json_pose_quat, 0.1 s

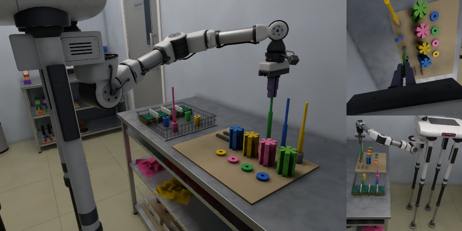R 814 -194 235, 1 0 -100, -100 0 -1, 8. Base. Camera 66 -739 471, 47 81 -33, 85 -52 -5
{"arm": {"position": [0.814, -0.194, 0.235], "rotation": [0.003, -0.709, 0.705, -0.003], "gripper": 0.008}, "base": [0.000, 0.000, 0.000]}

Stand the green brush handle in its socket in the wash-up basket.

{"arm": {"position": [0.811, -0.168, 0.273], "rotation": [0.004, -0.709, 0.705, -0.003], "gripper": 0.000}}
